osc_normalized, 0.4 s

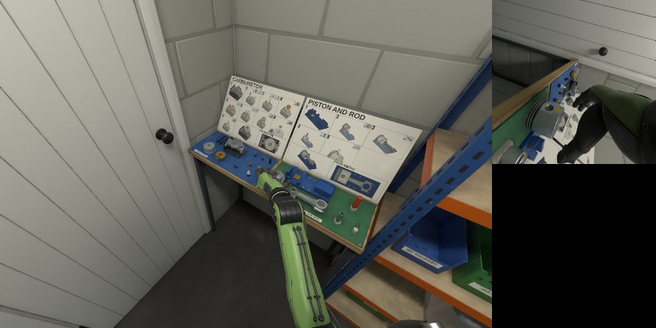R 608 -196 94, 74 -59 -33, 62 78 0, 86, tips 15 -4 125, 24 98 125, 6 98 125, -10 40 66. Base. Camera 131 -12 638, 71 -11 -69, -15 -99 0

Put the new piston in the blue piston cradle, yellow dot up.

[0.096, -0.015, -0.199, -0.001, -0.007, -0.001, -0.46, 0.003, 0.087, 0.009, -0.003, -0.047, 0.005, 0.000, -0.045, 0.000, 0.000, 0.000, -0.015, 0.000, 0.000, 0.000]
